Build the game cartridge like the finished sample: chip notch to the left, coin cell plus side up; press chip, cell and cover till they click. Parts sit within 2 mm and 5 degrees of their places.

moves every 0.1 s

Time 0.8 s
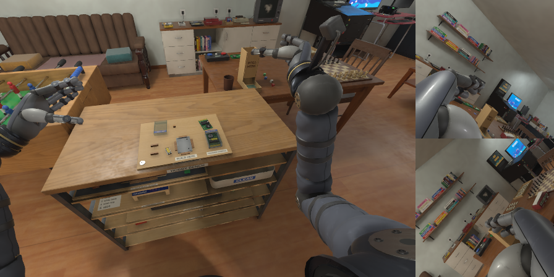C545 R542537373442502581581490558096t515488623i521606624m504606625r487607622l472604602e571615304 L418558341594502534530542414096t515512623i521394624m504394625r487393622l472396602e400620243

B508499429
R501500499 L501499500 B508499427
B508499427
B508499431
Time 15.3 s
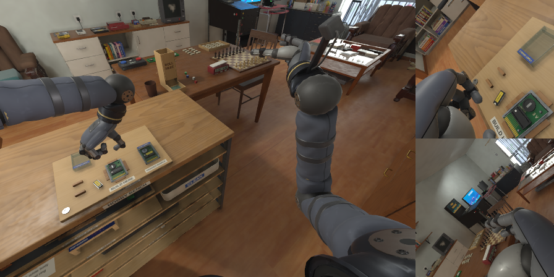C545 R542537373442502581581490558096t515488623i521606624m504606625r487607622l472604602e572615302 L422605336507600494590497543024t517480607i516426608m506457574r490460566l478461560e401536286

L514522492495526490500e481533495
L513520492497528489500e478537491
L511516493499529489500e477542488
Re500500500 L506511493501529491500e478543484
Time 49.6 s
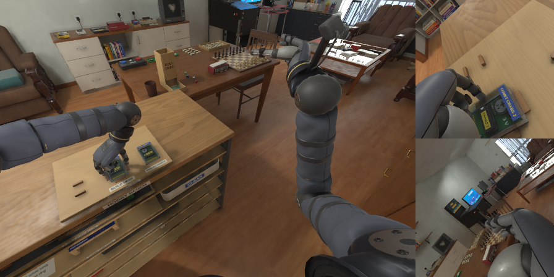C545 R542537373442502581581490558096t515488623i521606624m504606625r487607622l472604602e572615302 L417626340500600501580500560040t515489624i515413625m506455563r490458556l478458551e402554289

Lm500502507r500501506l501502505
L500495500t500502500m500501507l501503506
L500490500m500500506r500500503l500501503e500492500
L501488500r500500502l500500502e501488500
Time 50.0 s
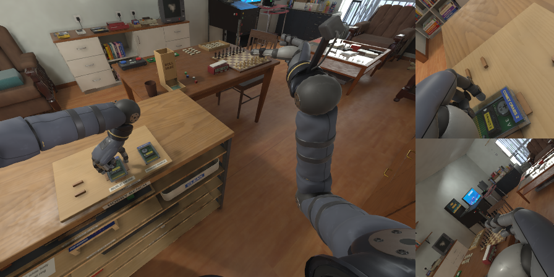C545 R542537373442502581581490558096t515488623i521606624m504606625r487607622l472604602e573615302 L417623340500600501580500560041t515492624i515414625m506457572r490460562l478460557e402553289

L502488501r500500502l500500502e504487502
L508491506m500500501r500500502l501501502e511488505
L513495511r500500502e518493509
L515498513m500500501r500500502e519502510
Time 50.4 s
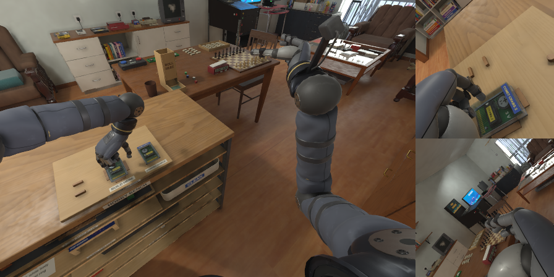C545 R542537373442502581581490558096t515488623i521606624m504606625r487607622l472604602e573615302 L421620344500600501580500560041t515492624i515414625m506457574r490460565l479461559e406548291

L513499511e515504507
L507500506
L502500501
hold
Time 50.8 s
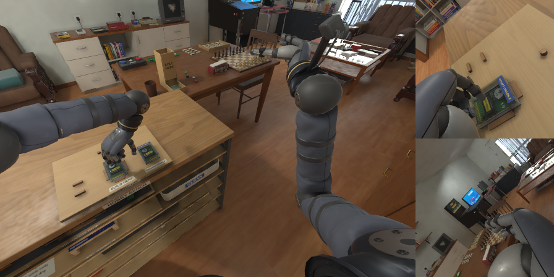C545 R542537373442502581581490558096t515488623i521606624m504606625r487607622l472604602e572615302 L424619346500600501580500560041t515492624i515414625m506457574r490460566l479461559e411549293

hold
L500503500
L500506500
L499506500
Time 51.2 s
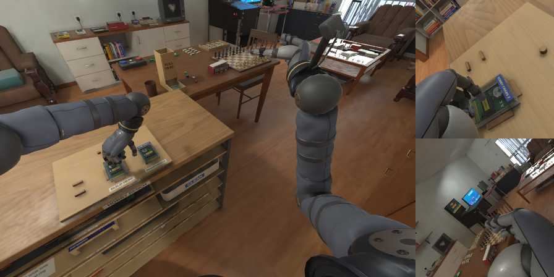C545 R542537373442502581581490558096t515488623i521606624m504606625r487607622l472604602e572615302 L424621346500600501580500560041t515492624i515414625m506457574r490460566l479461559e411550293

L499505500
L501507501
L502510501
L502514501
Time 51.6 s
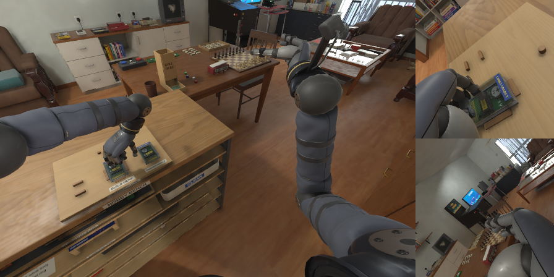C545 R542537373442501581581490558096t515488623i521606624m504606625r487607622l472604602e572615303 L423622347498600501580501560042t515492624i515412625m506457574r490460566l479461559e411551294

L502518501i501503500
L501520501i501504501
L501521501
Li501506501
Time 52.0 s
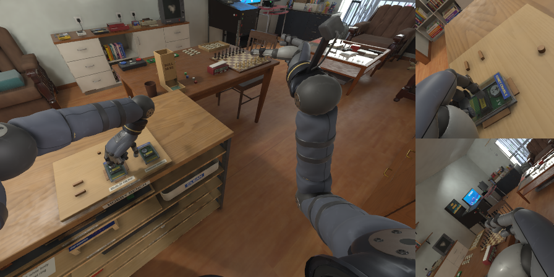C544 R542537373442501581581490558096t515488623i521606624m504606625r487607622l472604602e572615303 L423623348495600500580504560044t515492624i515410624m506457574r490460566l479461559e413553295

L500519500i501508502
L499513499
L498506499i501510502
L497499499i500509501
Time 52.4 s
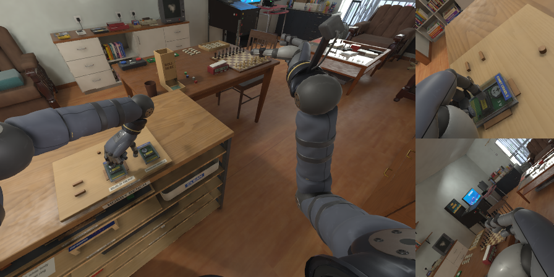C545 R542537373442501581581490558096t515488623i521606624m504606625r487607622l472604602e572615303 L424622346496600500580503560042t515492624i515414626m506457574r490460566l479461559e413552294

L498493499i500509500
L500493500
Li500498499
Li500494500
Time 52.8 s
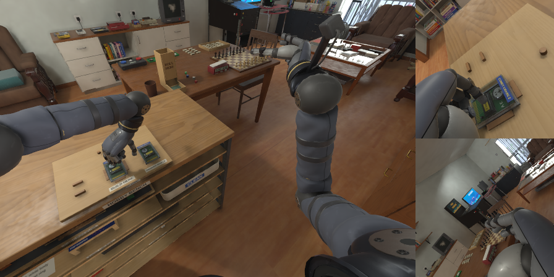C545 R542537373442502581581490558096t515488623i521606624m504606625r487607622l472604602e572615303 L424620346499600501580500560039t515492624i515419625m506457574r490460566l479461559e411550293

hold
hold
L500501500
L500502499
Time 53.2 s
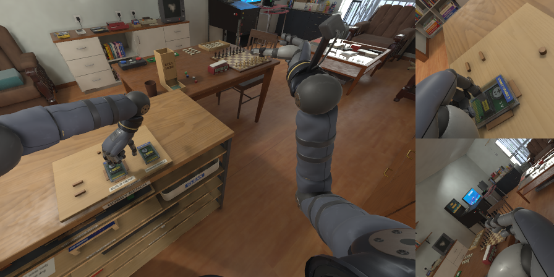C545 R542537373442502581581490558096t515488623i521606624m504606625r487607622l472604602e572615302 L424620346500600501580500560041t515492624i515415626m506457574r490460566l479461559e411550293

L500504499
L500506500
L500508501e504501502
L501510501
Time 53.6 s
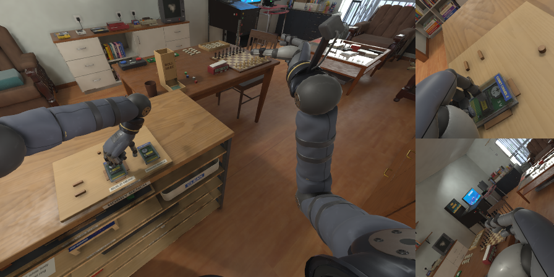C545 R542537373442501581581490558096t515488623i521606624m504606625r487607622l472604602e572615303 L423622347499600501580500560041t515492624i515414626m506457574r490460566l479461559e411551294

L502516501
L502520502i500501500
L502523501
L501524501
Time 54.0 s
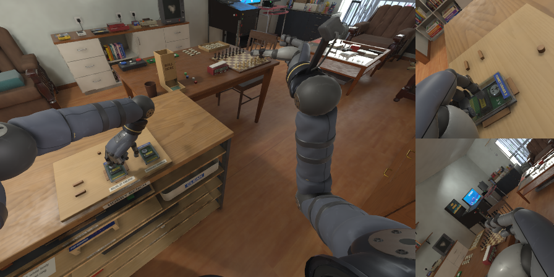C544 R542537373442501581581490558096t515488623i521606624m504606625r487607622l472604602e572615303 L424623348495600500580504560044t515492624i515411624m506457574r490460566l479461559e413553295

L500524500i500505501
L499522500i500507501
L498515499i500508501
L497508498i500509501
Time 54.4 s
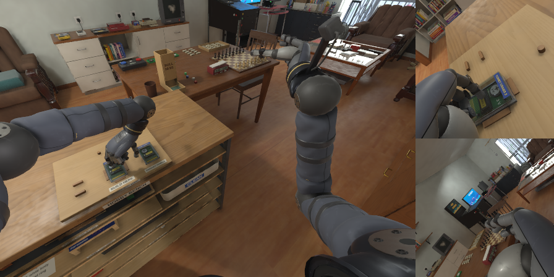C544 R542537373442501581581490558096t515488623i521606624m504606625r487607622l472604602e572615303 L424623347495600500580505560043t515492624i515412624m506457574r490460566l479461559e414553295

L497499498i500509502
L498492498
L499492499
Li500498499
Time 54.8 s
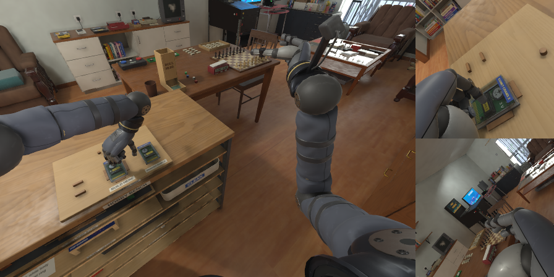C545 R542537373442502581581490558096t515488623i521606624m504606625r487607622l472604602e573615302 L424620346499600501580500560039t515492624i515420626m506457574r490460566l479461559e411550293

Li500496499
Li500496499
L500499500
L500492500i500499500
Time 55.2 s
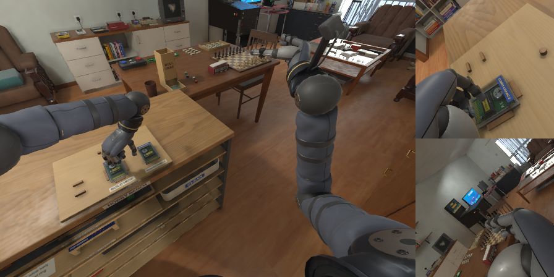C545 R542537373442502581581490558096t515488623i521606624m504606625r487607622l472604602e573615302 L424620346500600501580500560041t515492624i515415625m506457574r490460566l479461559e411550293

L499485500501502502500
L495481500503507505500
L490479501504513509500e494478494
L483480501508519514500
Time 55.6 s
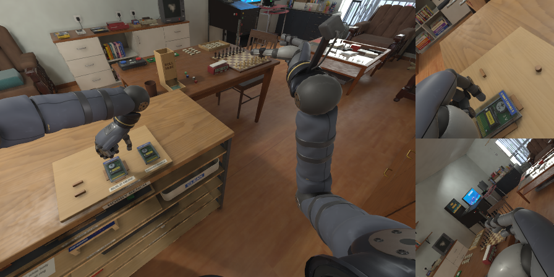C545 R542537373442502581581490558096t515488623i521606624m504606625r487607622l472604602e572615302 L420611347490599507588505547041t515492624i515415625m506457574r490460566l479461559e409543291

L478483501511524517500
L474486501513526517500
L471488502515525515500
L467491502516524513500
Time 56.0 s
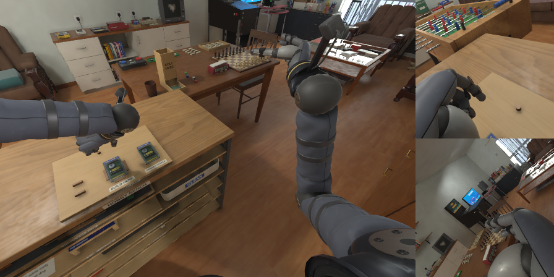C545 R542537373442501581581490558096t515488623i521606624m504606625r487607622l472604602e572615302 L407605349475590535597522514041t515492624i515415625m506457574r490460566l479461559e398534283

L464492503515523511500e459502468
L466493503512518508500e457517467
L468494503509512505500e463522469
L474495503506507503500e475516476
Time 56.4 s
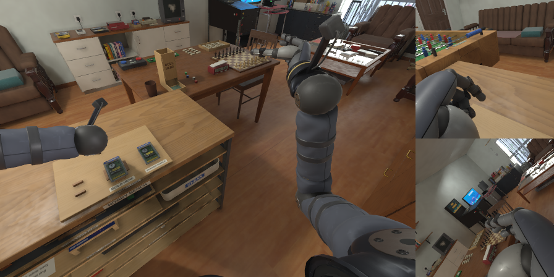C545 R542537373442502581581489558096t515488623i521606624m504606625r487607622l472604602e573615302 L393601351477580555595531495041t515492624i515415625m506457574r490460566l479461559e382538270

L481496503503503501500e484514484
L491497502
L497499501501500500500
hold
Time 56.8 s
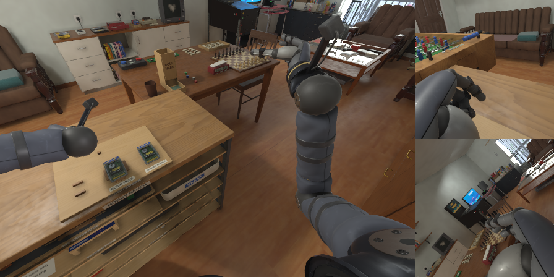C545 R542537373442502581581490558096t515488623i521606624m504606625r487607622l472604602e573615302 L389600352478579557595531494041t515492624i515415625m506457574r490460566l479461559e377542265

hold
hold
hold
hold
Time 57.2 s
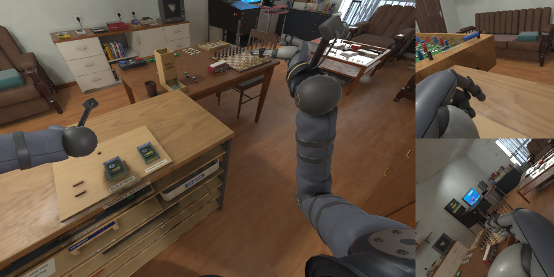C545 R542537373442502581581490558096t515488623i521606624m504606625r487607622l472604602e573615302 L389601352478579557595531494041t515492624i515415625m506457574r490460566l479461559e377542265

hold
hold
hold
hold
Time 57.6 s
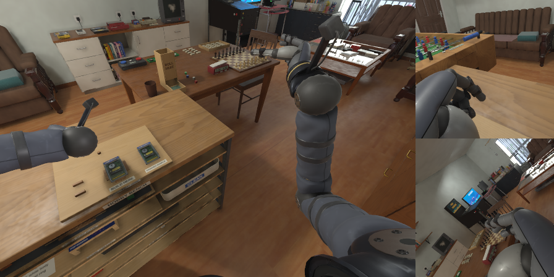C545 R542537373442502581581490558096t515488623i521606624m504606625r487607622l472604602e573615302 L389601352478579557595531494041t515492624i515415625m506457574r490460566l479461559e377542265

done
